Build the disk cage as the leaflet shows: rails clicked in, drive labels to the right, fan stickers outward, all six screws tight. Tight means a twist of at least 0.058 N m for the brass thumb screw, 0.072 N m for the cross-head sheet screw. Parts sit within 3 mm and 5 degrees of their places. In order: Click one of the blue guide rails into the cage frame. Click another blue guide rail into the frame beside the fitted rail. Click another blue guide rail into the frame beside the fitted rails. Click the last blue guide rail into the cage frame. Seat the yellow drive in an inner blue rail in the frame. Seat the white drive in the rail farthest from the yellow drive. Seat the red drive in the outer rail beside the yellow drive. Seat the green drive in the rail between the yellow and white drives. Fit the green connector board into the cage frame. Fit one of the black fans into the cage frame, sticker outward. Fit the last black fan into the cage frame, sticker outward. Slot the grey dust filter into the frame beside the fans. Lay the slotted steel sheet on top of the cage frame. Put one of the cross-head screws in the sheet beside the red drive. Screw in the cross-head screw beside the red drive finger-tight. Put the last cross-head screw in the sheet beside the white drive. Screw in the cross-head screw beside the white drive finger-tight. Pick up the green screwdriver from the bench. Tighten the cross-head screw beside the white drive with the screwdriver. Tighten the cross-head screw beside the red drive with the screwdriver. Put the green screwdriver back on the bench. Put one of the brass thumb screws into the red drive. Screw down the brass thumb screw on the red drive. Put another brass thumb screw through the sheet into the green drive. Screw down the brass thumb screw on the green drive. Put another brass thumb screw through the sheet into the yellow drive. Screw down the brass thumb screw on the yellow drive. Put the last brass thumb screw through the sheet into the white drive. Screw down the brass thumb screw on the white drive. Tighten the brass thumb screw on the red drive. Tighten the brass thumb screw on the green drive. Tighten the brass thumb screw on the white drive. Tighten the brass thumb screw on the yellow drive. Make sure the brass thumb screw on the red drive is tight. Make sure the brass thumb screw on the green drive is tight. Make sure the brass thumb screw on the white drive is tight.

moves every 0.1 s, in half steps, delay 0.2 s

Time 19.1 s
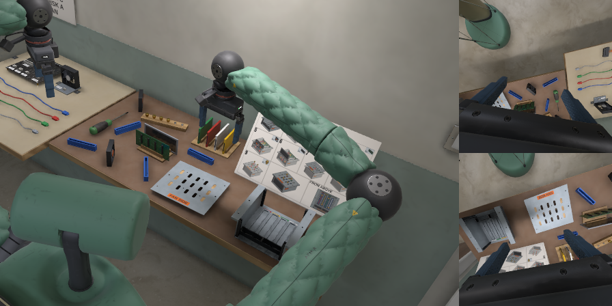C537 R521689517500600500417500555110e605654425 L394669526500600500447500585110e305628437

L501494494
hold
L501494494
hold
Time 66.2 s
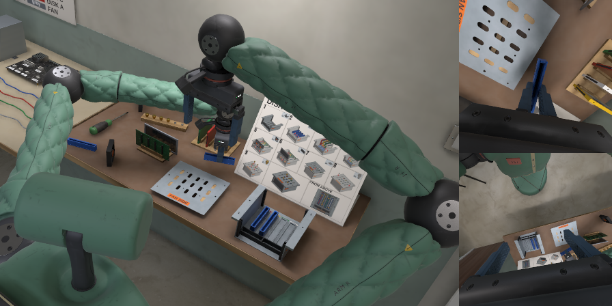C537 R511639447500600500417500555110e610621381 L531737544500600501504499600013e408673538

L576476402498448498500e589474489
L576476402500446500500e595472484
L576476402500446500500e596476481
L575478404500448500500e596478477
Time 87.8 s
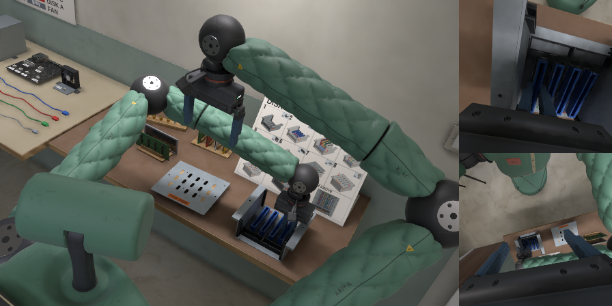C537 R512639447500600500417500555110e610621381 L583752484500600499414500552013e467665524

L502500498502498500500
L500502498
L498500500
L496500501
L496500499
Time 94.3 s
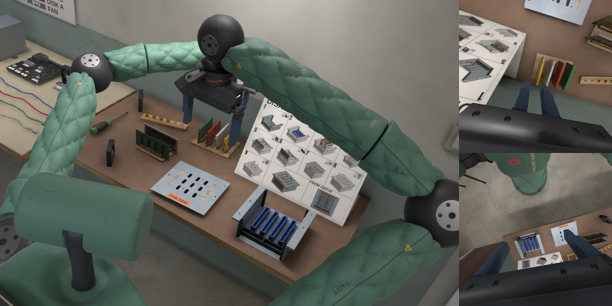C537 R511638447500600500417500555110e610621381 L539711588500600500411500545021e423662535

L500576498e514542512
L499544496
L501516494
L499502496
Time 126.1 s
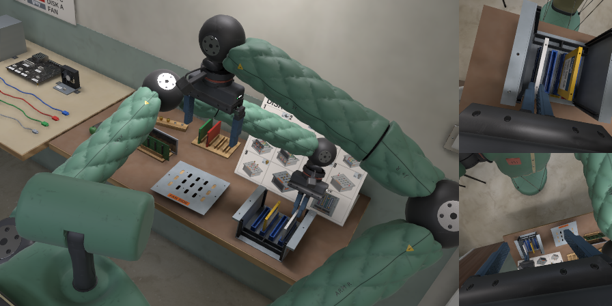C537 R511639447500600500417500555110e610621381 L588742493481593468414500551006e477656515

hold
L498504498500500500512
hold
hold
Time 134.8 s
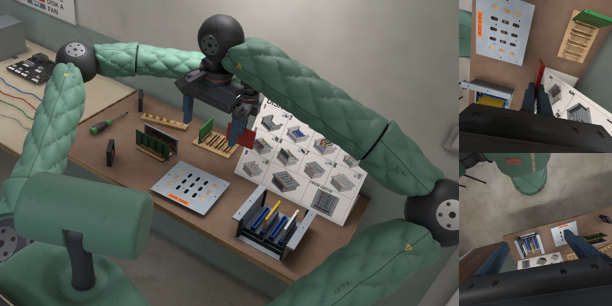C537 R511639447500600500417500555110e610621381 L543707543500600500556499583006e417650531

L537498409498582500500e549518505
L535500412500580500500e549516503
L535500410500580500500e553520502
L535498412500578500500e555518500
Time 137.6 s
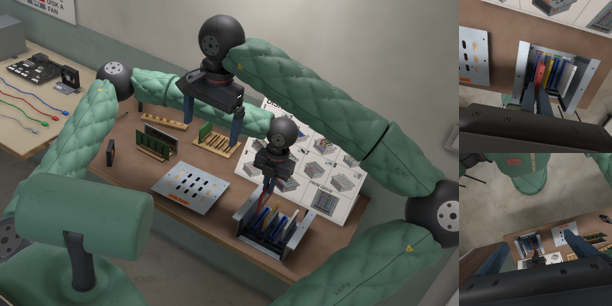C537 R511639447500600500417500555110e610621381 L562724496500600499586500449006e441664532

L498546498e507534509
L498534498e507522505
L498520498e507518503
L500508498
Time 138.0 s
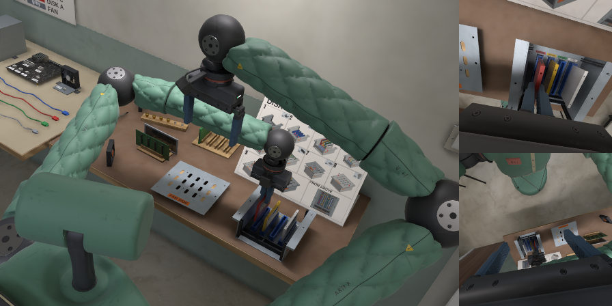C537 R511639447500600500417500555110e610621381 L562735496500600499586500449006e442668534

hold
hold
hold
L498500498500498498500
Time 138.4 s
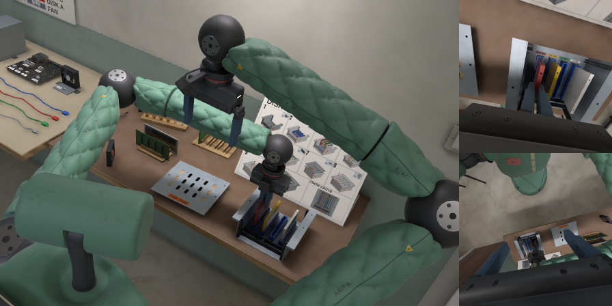C537 R511639447500600500417500555110e610621381 L562737496500600499586500449006e442669534

L500502498
L500504498
L500504500
L498502498
hold
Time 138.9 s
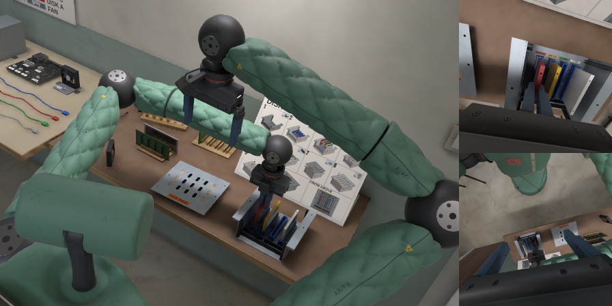C537 R511639447500600500417500555110e610621381 L562738496501600499586499449006e442670534

L498500498
L500500498
L500500498
L500500498
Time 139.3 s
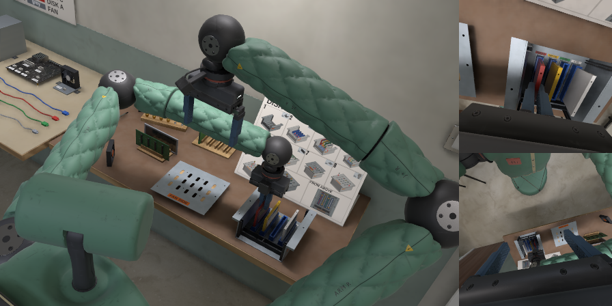C537 R511639447500600500417500555110e610621381 L562739496501600499586499449006e442671534

L500502498
L500502498
hold
hold
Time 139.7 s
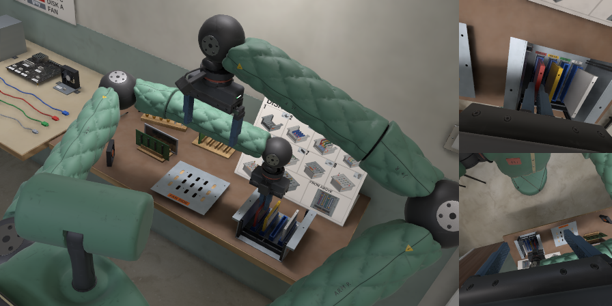C537 R511639447500600500417500555110e610621381 L562740496500600499586499449006e443671534

hold
L498504498
L498512498
L500512498
L500508498
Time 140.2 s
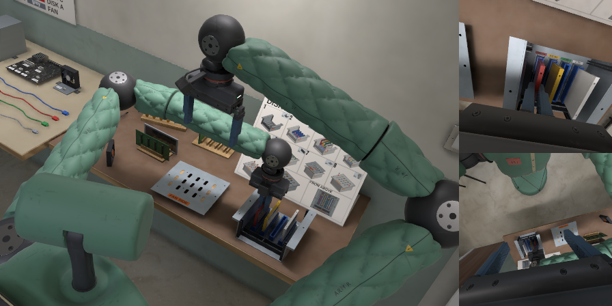C537 R511639447500600500417500555110e610621381 L562742496500600499586499449006e443672535

hold
hold
hold
L498502498500500498512
hold
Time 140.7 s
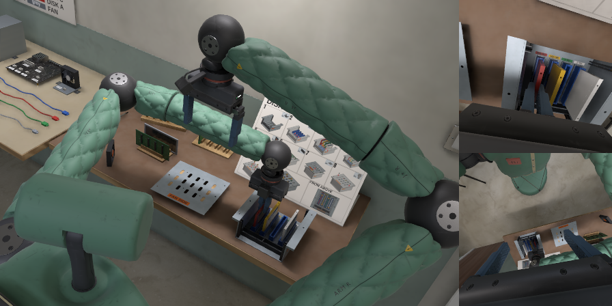C537 R511639447500600500417500555110e610621381 L562743496500600499586499449006e443673535

hold
L500502498
hold
L498496498
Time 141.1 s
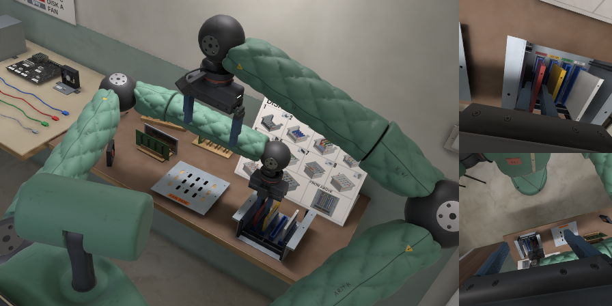C537 R511639447500600500417500555110e610622381 L562743496501600499586499449018e443673535

hold
hold
hold
L498462500e505484495
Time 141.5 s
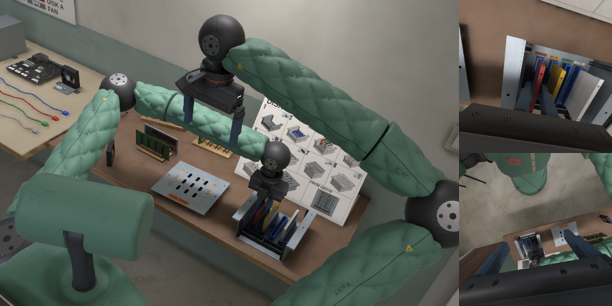C537 R511639447500600500417500555110e610621381 L562743496501600499586498449018e443673535

L495426505e497468492
L480412531502500500500e475470498
L463422564502498500500e450484505
L449452595504498499500e435498512
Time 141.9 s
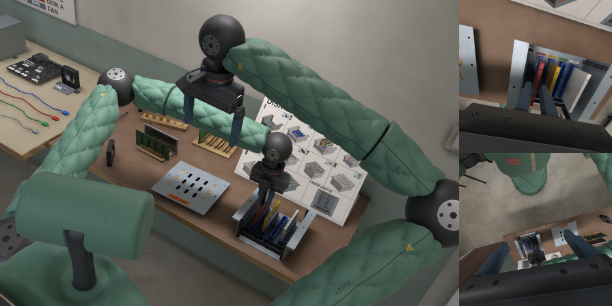C537 R511639447500600500417500555110e610621381 L561731499501600500586499449018e439667534

L442486610504498497500e429514515
L441500616504498497500e429522515
L438502614504498499500e435524512
L440502612504498499500e437522510
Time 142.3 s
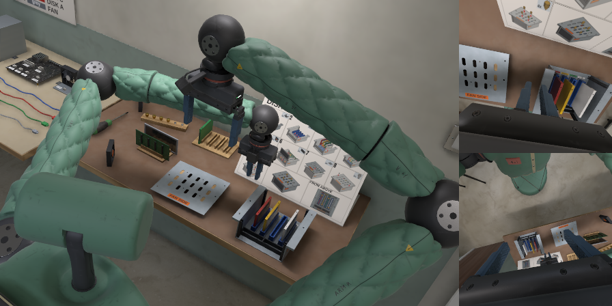C537 R511639447500600500417500556110e610621381 L549726522503600502587499451018e423667536

L442502610506498497500e445524508
L440502614506496497500e446522506
L440502612e456524505
L442502612504498499500e462524504
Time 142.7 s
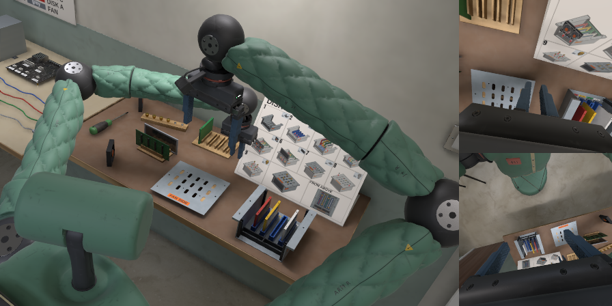C537 R511639447500600500417500555110e610621381 L536727548504600505588499452018e407670538

L442504612506498499500e468520503
L442502612506498499500e472520502
L442500612506498499500e478524503
L447502603506498499500e488522504
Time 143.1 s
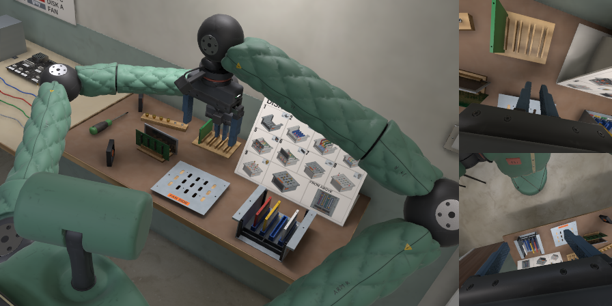C537 R511639447500600500417500555110e610621381 L523728574505600507589499453018e397674538

L451500592506498499500e494516503
L465498566e500512502
L478496542502498500500e507510503
L492496517
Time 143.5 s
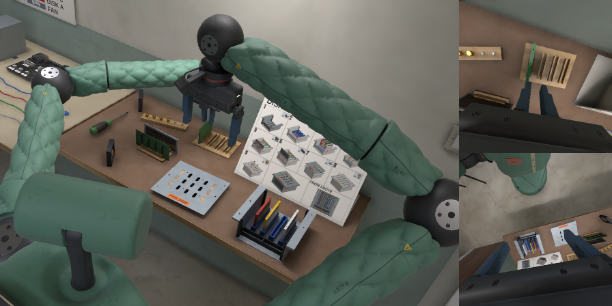C537 R511639447500600500417500555110e610621381 L512729594506599510589500455018e392677538

L498496502502500500500
hold
hold
hold
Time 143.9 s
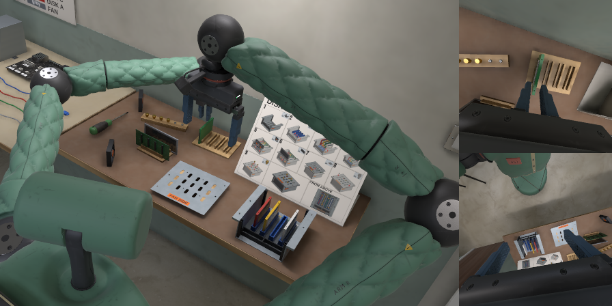C537 R511639447500600500417500555110e611621381 L511729597506599511589500455018e392677538

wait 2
L503496495
hold
L501496496
hold
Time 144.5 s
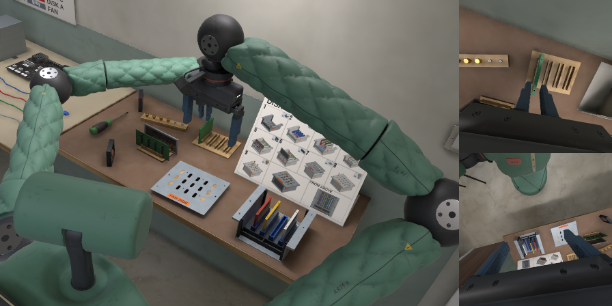C537 R511639447500600500417500555110e611621381 L511729597506599511589500455018e392677538

hold
L507514505500500500508
L512532512
L510540515
L505536509500500500500
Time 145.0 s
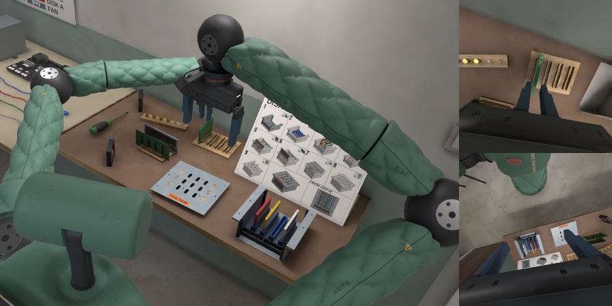C537 R511638447500600500417500555110e611621381 L512732598506599511589500455018e394679539

L505534503e521518505
L502530502
L502514500
hold
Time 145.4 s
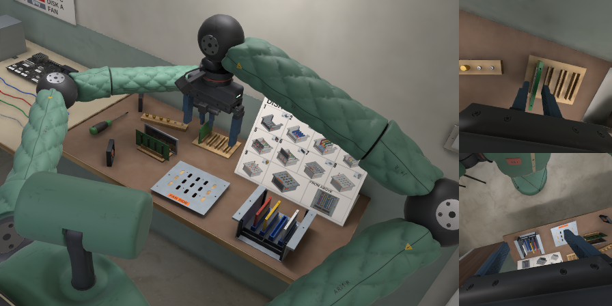C537 R511639447500600500417500555110e610622381 L513741600505599510589500455026e396682539

hold
hold
L499496496500500500474
hold
hold
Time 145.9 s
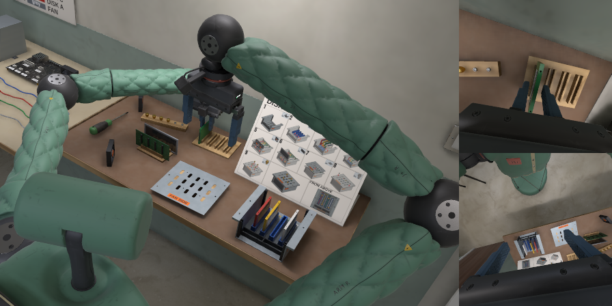C537 R511639447500600500417500555110e610621381 L514742600506599510589500455026e396683539

hold
hold
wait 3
L502460498
L503424493
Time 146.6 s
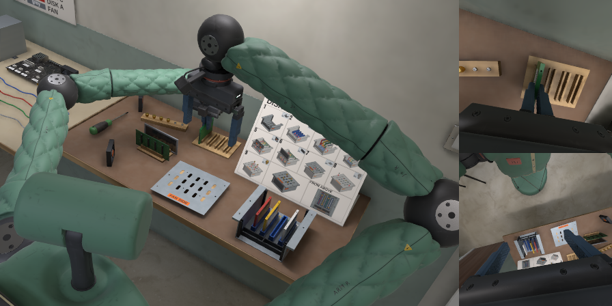C537 R511639447500600500417500555110e610621381 L513742600506599510589500455006e396683539

L513400476e521462495
L522400456500496500500e527456494
L528424447500472500500e532464495
L530462445500444500500e536478499
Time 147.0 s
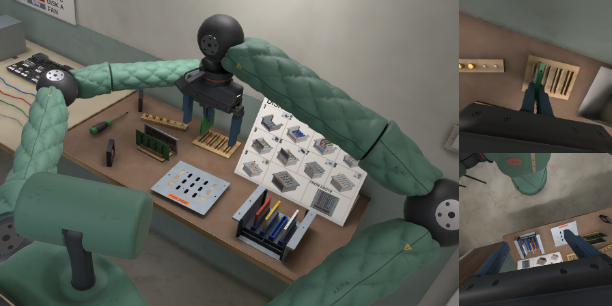C537 R511639447500600500417500555110e611621381 L515727597506599511589499455006e397674538

L535486434500430502500e542484500
L544492418500424502500e550482498
L550494405500420500500e558480497
L554494399500418500500e564480496
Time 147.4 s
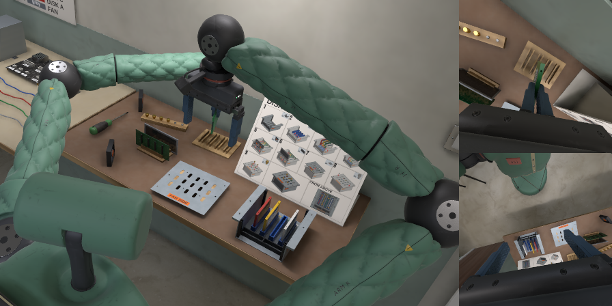C537 R511639447500600500417500556110e610621381 L523719584501599512600500497006e403668537

L557494392498418500500e568482496
L555496395498420500500e570480494
L555496395500420500500e571480491
L556494399500420500500e573482489
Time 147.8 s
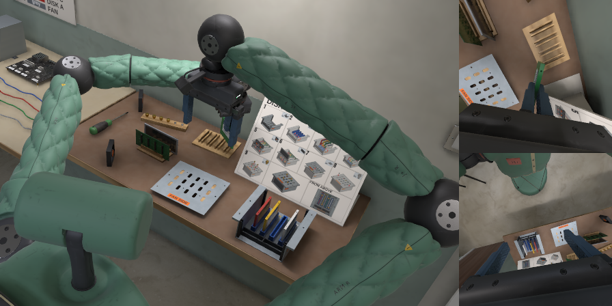C537 R511638447500600500417500555110e610621381 L535719561493599510583500556006e415662535

L557496396500420500500e575482487
L555496397500420500500e573484485
L557496394500418498500e572484483
L557496396500420498500e572482479
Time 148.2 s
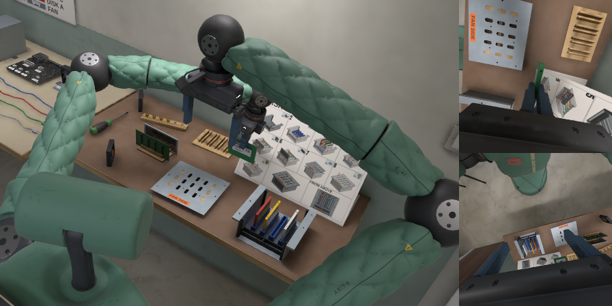C537 R511639447500600500417500555110e610621381 L547719539488599505535500594006e429655532

L557496394498420500500e573480477
L557496394498418500500e571480475
L557494394500418498500e569478471
L556496399500422498500e566478468
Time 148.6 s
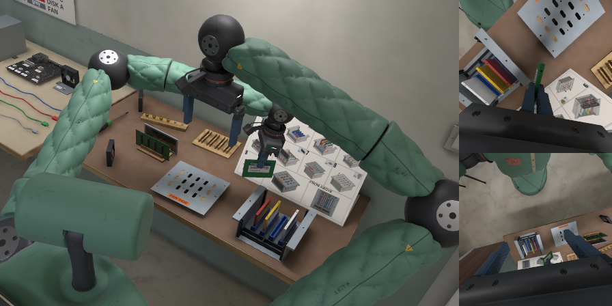C537 R511638447500600500417500555110e610621381 L560719516488599497474500597006e443649526

L554496403500424498500e566480468
L550496414500430498500e558482469
L533504438500452498500e543492479
L515510467500474500500e529506492
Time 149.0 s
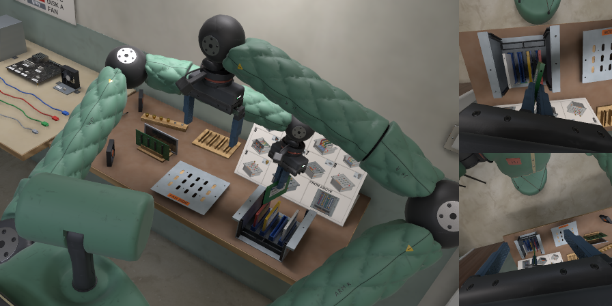C537 R512638447500600500417500555110e610621381 L573718494492599492425499566006e455641518

L502506490498490500500e514512500
L498500498
hold
hold
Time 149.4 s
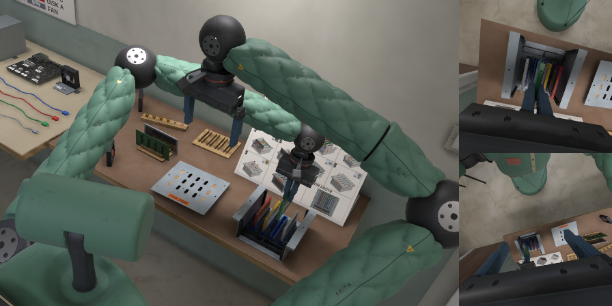C537 R512639447500600500417500555110e610621382 L577721487493599489414500551006e458641517

hold
hold
hold
hold
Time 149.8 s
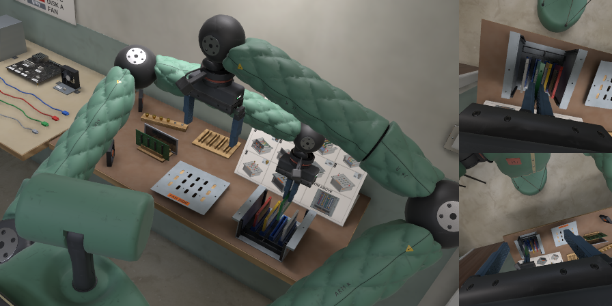C537 R512639447500600500417500555110e610621381 L577720487493599489414500551006e458641517

L494496501
L492498503
hold
hold
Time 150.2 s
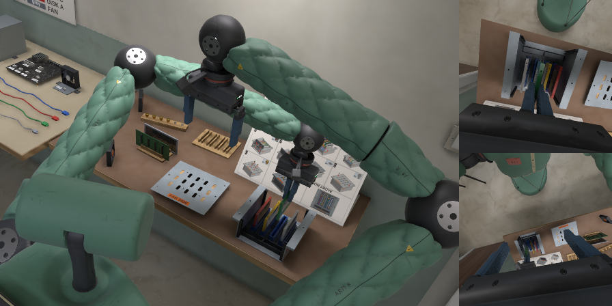C537 R512639447500600500417500555110e610621381 L576720488493599489414500551006e458641517

hold
L496508501502498498500
L496520501
L496534501
L498542500
